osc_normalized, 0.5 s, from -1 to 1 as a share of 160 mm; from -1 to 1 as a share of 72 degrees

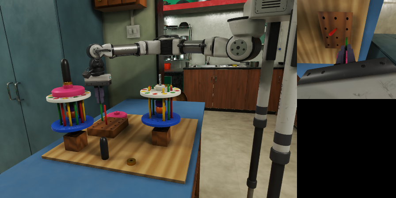R 847 111 949, 0 0 -100, 97 25 0, 7. Base. Camera 351 862 1172, 31 -92 -25, -95 -31 -4

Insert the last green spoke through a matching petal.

[-0.087, 0.037, 0.632, 0.000, 0.000, 0.000, 1.00, 0.000, 0.000, 0.000]
